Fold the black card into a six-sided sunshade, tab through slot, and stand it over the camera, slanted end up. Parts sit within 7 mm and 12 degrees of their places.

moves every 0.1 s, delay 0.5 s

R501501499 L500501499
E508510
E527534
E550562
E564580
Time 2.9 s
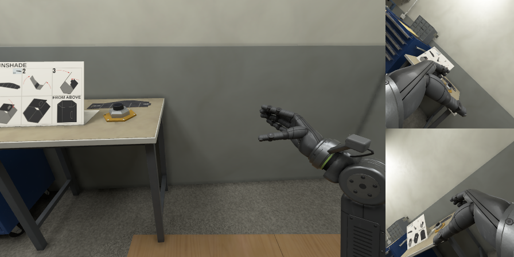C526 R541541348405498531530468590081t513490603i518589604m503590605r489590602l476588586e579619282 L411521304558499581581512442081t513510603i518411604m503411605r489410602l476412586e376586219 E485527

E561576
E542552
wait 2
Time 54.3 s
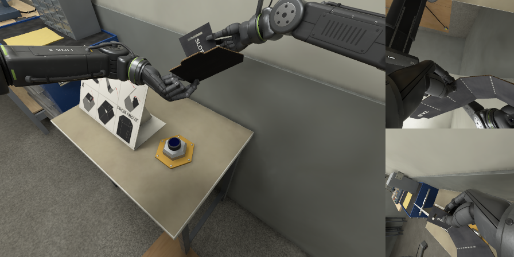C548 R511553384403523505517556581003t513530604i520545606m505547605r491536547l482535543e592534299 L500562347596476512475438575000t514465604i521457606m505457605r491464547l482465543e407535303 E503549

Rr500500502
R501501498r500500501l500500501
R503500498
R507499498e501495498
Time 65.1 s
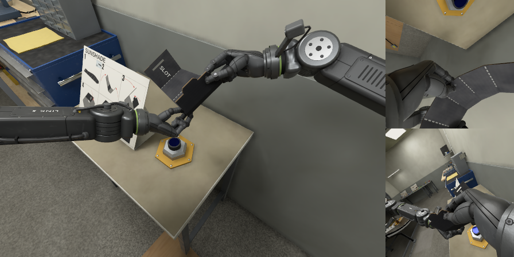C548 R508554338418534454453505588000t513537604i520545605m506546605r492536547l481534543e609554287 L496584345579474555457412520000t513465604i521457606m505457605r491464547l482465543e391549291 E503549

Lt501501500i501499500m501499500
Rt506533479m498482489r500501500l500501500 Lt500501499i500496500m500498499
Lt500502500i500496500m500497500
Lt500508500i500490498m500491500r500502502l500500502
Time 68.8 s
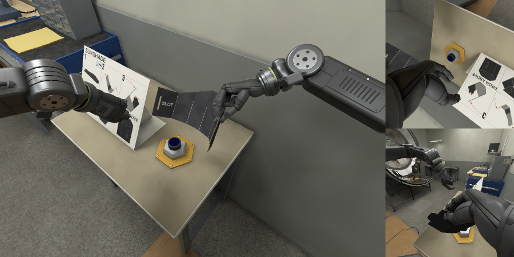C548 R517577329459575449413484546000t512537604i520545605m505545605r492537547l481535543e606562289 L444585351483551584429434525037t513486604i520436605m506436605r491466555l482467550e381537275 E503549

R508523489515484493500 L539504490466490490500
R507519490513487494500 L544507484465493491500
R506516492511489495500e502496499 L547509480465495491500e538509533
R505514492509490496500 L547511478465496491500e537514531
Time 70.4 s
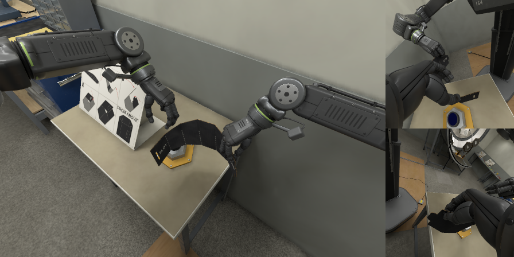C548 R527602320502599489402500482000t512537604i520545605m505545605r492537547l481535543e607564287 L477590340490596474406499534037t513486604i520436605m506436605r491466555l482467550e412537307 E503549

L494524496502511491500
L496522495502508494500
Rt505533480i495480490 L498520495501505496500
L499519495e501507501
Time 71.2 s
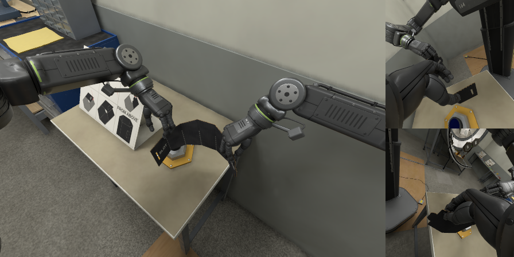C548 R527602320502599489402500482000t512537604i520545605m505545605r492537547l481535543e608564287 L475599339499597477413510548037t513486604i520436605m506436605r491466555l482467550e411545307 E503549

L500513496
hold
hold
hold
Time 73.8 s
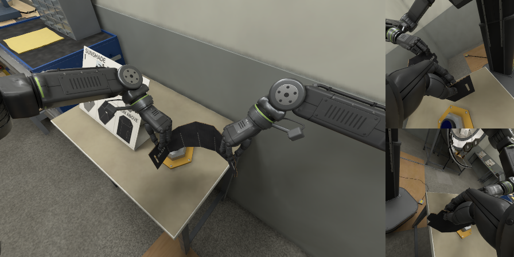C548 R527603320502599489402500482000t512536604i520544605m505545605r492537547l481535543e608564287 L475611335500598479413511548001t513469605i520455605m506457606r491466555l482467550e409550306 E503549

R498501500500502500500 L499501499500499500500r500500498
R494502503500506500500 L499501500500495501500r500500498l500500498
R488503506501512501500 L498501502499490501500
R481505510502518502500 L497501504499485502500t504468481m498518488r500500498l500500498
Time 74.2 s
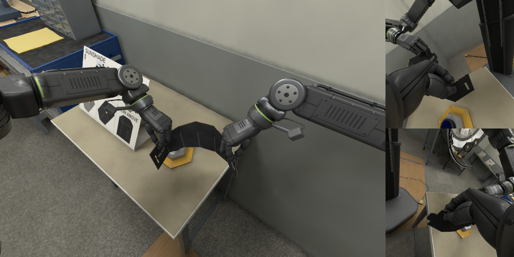C548 R527603320502599489402500482000t512536604i521544605m505545605r492537547l481535543e608564287 L475610335500598479413511548000t513467604i519458604m505458605r491466553l482467548e409550306 E503549

R476506513502523502500 L497501505498481502500
R472507515503527503500e496501505 L497501506498479502500e489494493
R470507515503529503500 L496501507498477502500r500499498l500499499e488494492
R470507516503530503500 L496501507498476502500e488494492
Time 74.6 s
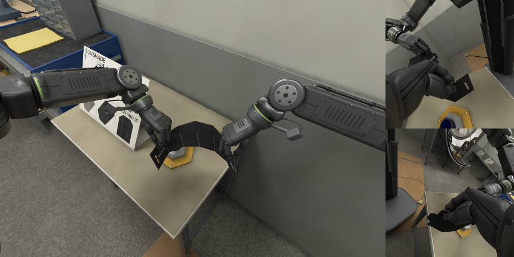C548 R526603321501599489401500485000t512536604i521544605m505545605r492537547l481535543e607564287 L474611336501598479411510545000t513466603i519457604m505458605r492466551l482467546e408550305 E503549

R470507516503530503500 L496501507497476502500e488494491
R470507516503530504500 L496502507497476502500e489491491
R471508516504530504500 L495503507498475503500e489491491
R474508517503529503500 L494504508498474503500
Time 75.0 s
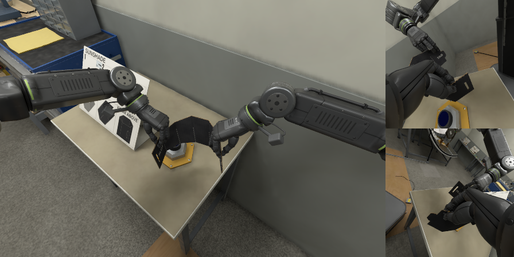C548 R519604324498600491400498507000t512536604i521544605m505545605r492537547l481535543e606565289 L474611337503597477405509529000t513466604i519458604m505459605r492466549l482467544e405550303 E503549

R478509517503529503500 L494505508499473502500
R481511518502529503500 L492507509499472502500
R484512518502529502500 L492509510499471502500
R486512518502529502500 L492510510499470502500e490495491
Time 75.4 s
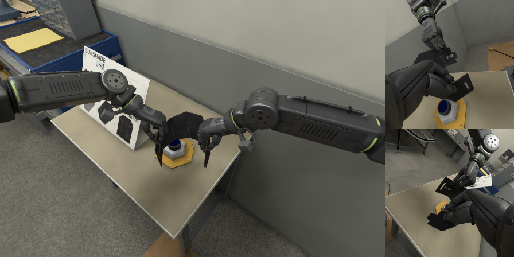C548 R509607331492600496409495542000t512536604i521544605m505545605r492537547l481535543e602565292 L473611340507597475400507500000t513466604i519458604m505459605r492466548l482466544e401548301 E503549

R487512518502529502500 L492510510500470502500i497513494r500499499l500499499e492492492
R487512518502529502500 L492510509500470501500e494488493
R487512518502528502500 L492510509500470501500e498486496
R487512518502527502500 L493509509500471502500t504468481i498514493r500499500e500486498
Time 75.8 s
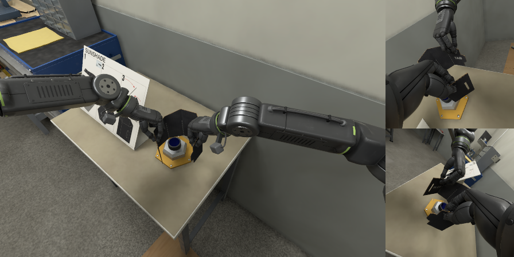C548 R501610337489599500427492568000t512536604i520543605m505545605r492537547l481535543e596569296 L470612343512596476405504470000t513466604i519458604m505458605r492466548l482466544e398546297 E503549

R486511517502525502500t508533480m499481487 L495509509500474502500e505484502
R484510515502520501500 L501507507500479502500e509486506
R483508512502514501500 L507506504500486501500e510488507
R484505509501506500500 L511503502500493500500
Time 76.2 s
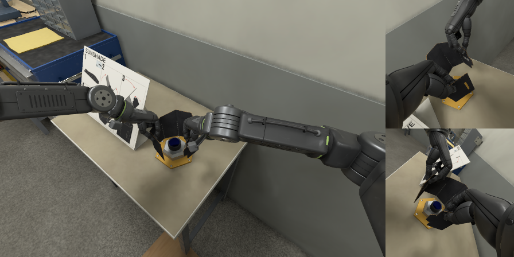C548 R497614343488599505452490587000t511536604i520543605m505546606r492537547l481535543e588575299 L468616347517596480420502440000t512466603i518457604m505458605r492465547l482465543e395544295 E503549

R486503506501501500500 L513502500500499500500
hold
hold
hold
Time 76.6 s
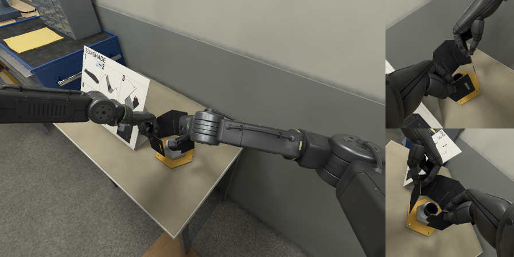C548 R492617349488599509475488596000t512536604i520543605m505546605r492537547l481535543e578580301 L467618350520597485439500421000t512466603i519458604m505458605r492464547l482465543e396540295 E503549

hold
hold
hold
hold
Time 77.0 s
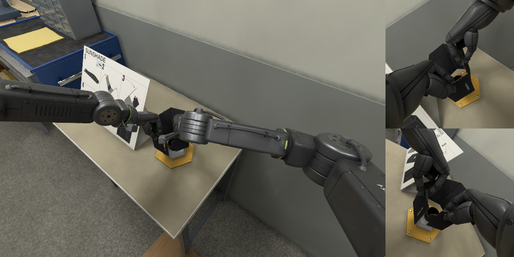C548 R488618351488599510478487597000t512536604i520543605m505546605r492537547l481535543e572581302 L470619351521597485441500419000t512466603i519458604m505458605r492464547l482465543e398539297 E503549

R501500500t509533479m499480487 L502501499t503468481i497512493m498519487
hold
hold
Li496511495m498519487
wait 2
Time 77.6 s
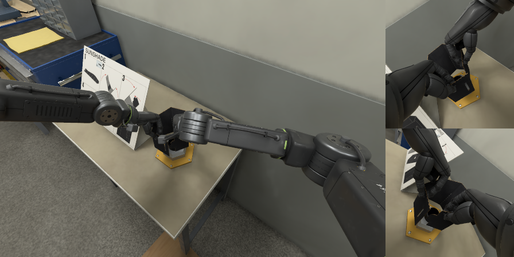C548 R488618351488599510478487597000t512536604i520543605m505546605r492537547l481535543e572581303 L470619351521597485441500419000t512466603i519458604m505458605r492464547l482465543e399539297 E503549

hold
R499501498501501500500 L503501499500501500500e499505500
R498501497501502500500 L505501500501503500500e498509500
R497501496502503500500 L506501501501505500500e499511501
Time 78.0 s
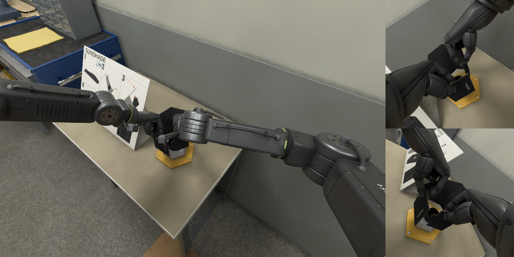C548 R488618351488599510478487597000t512536604i520543605m505546605r492537547l481535543e572581303 L470619351521597485441500419000t512466603i520458604m505458605r492464547l482465543e399539297 E503549

R497501496502503500500 L506501502502505500500e499511501
L504501501e500507501
Le499506500
hold
hold
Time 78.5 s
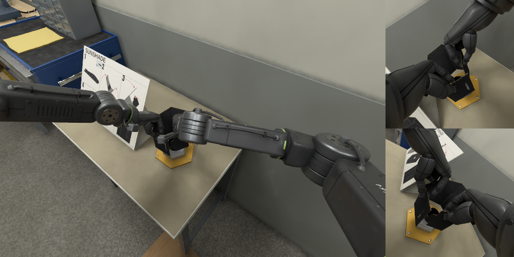C548 R487618351488599511479487597000t512536604i520543605m505546605r492537547l481535543e571581303 L470619351520597485440500420000t512466603i520457604m505458605r492464547l482465543e398540297 E503549

hold
hold
R498500498500501500500 L503501500500501500500
R496500498500502500500e495494504 L505501501500502500500
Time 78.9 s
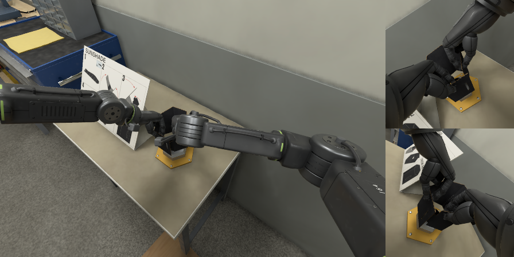C548 R486618350489599513481485597000t512536604i520543605m505546605r492537547l481535543e570582303 L472619352520597485437501423000t512466603i520457604m505458605r492464547l482465543e398543298 E503549

R495500497e494490506 L506501501
R496500498e494488507 L506501501
R497500498 L505500500
hold
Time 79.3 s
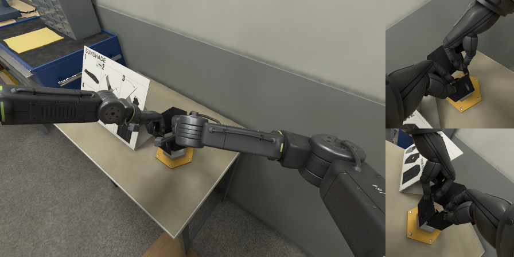C548 R486618350489599513481485597000t512536604i520543605m505546605r492537547l481535543e570582303 L472619352520597486437502423000t512466603i520457604m505458605r492464547l482465543e398544297 E503549

hold
hold
R501506499501500500500t510534479m498480486 L502506499501500500500
R501511499 L502512499
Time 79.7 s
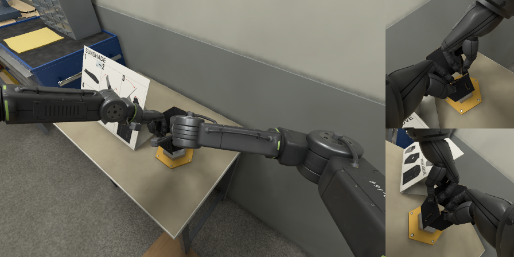C548 R485618350489599513483485597000t512536604i520543605m505546605r492537547l481535543e569580304 L473619353520597485435501424000t512466603i520457604m505458605r492464547l482465543e399544298 E503549

R502517499 L502518499
R502521500 L501521499e501516502
R501522500 L501522499
R501521499 L501522499
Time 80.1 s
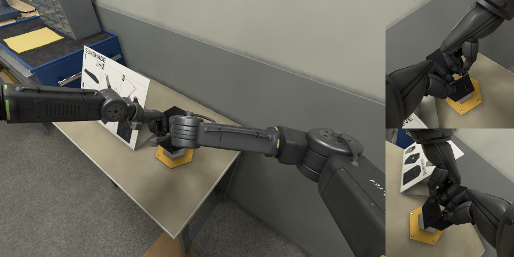C548 R484618350489599513483485597000t512536604i520543605m505546605r492537547l481535543e568579304 L473619353520597485435502424000t512466603i520457604m505458605r492464547l482465543e399544299 E503549

R501520499 L501521499
R501519499 L501519499
R500517498 L501517498
R500515497 L502515498
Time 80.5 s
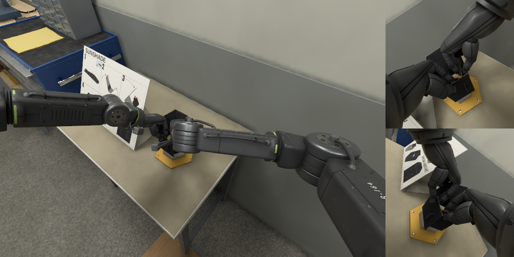C548 R485623350489598513483485597000t513536604i520543605m506546605r492537547l481535543e568581303 L474624353520597486435502424000t512466603i520457604m505458605r492464547l482465543e400547299 E503549

R499512496501499500500 L502513498
R498510496 L503511498
R497508496 L503509498
R497506496 L503506500
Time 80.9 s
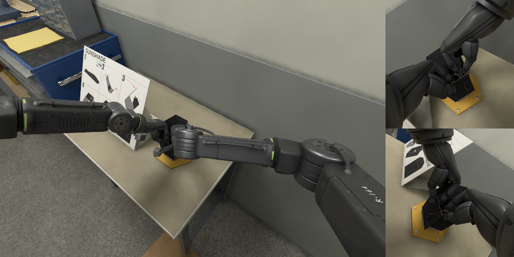C548 R485629350489598513483485597000t513536604i520543605m506546605r492537547l481535543e568585302 L474631353520597486435502424000t512466603i520457604m505458605r492464547l482465543e401552300 E503549

R497504496e497497503 L504504500
Re497496503
hold
R500501498 L503501499
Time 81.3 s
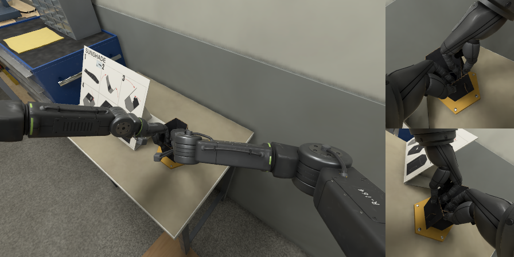C548 R484633349489598514482484597000t513536604i520543605m506545605r492537547l481535543e567587301 L474635353520597486435502424000t512466603i520458604m505458605r492464547l482465543e402554301 E503549

R501501498
R502501499 L502501498
hold
hold
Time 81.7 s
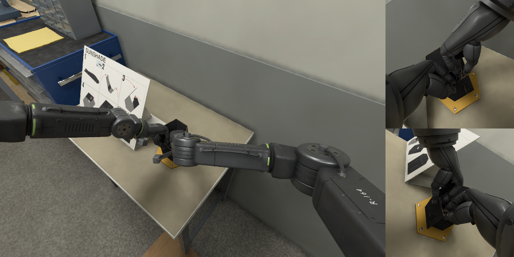C548 R484634349489598514482484597000t513536604i520543605m506545605r492537547l481535543e567587301 L474636353520597486435502424000t511468604i520459604m505459605r492464547l482465543e402555301 E503549

R502501499498500500500 L502502498499500500500
R502501500497500501500 L502502499497500500500
R502502501496500501500 L502503500496500501500
R502502501495500502500 L502503500495500502500
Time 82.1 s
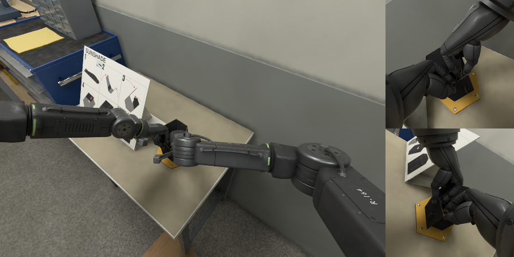C548 R484634349489598514482484597000t513536604i520543605m506545605r492537547l481535543e567587301 L474636353520597486435502424000t512467604i520459604m505459605r492464547l482465543e402555301 E503549

R502502501494500502500 L503503500494500502500
R502502501494500502500 L503503500494500502500
hold
L502503499
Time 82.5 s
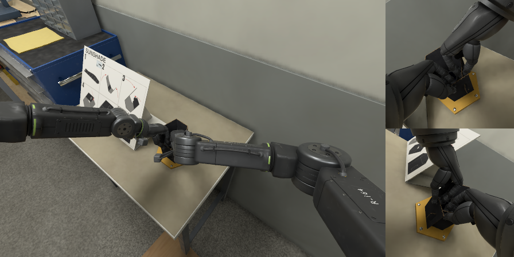C548 R484634349489599512482486597000t513536604i521543605m506545605r492537547l481535543e567587301 L474636353520597485435501424000t512467604i520459604m505459605r492464547l482465543e402555301 E503549

R501502498500500500500 L501502498499500500500
R501501498502500499500 L501502497501500499500
R500501497503500499500 L501502497502500499500
R500501497503500499500 L501501497502500499500
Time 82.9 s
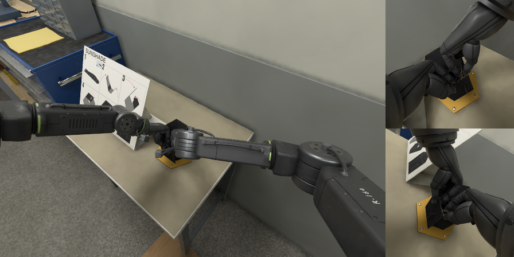C548 R484635350487599506482491598000t513536604i521543605m506545605r492537547l481535543e567586301 L474636354518596480435496424000t511467604i520459604m505459605r492464547l482465543e404556302 E503549

hold
L501501497
hold
hold
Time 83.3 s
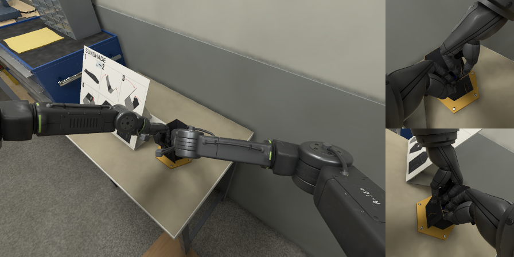C548 R484635350487599506482491598000t513536604i521543605m506545605r492537547l481535543e567586301 L474636354518596479435495424000t511467604i520459604m505459605r492464546l482465543e404556302 E503549

Lt502474487i498507496m498514491
L502501498500500500500t501490497i499503499m500505498
Lt500501500i500499500m500499500
Lt500501500i500499500
R501501498 Lt500501500i500498500m500498500
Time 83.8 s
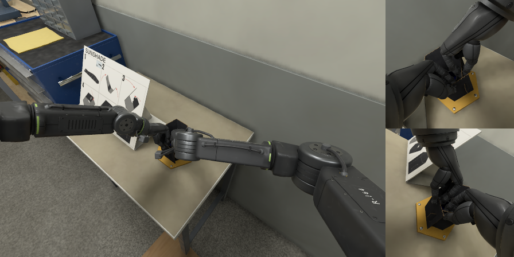C548 R484635349488599509482489598000t513536604i521543605m506545605r492537547l481535543e567586301 L474636353519596481435498424000t511467604i520458604m505459605r492464547l482465543e403556302 E503549

Lt500502500i500498500m500498500
L501501498t500505499i500494500m500493499r500501501l500500501
Lt501507500i500492501m499491500r500500503
Lt501504500m500492500r500501504l500501503
Lt501501501i500496501r500502508l501502505
Li500498500r500501508
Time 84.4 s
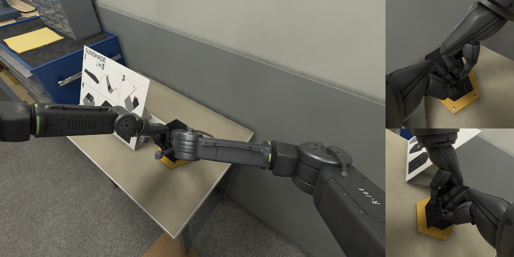C548 R484635349488599509482489598000t513536604i521543605m506545605r492537547l481535543e567586301 L474636353519596481435498424001t511470604i520457604m505457605r492464547l482465543e403556302 E503549

Lr499500507l500500502
Lt500499500r499500505l500500501
Ll500500501
Lr500500502
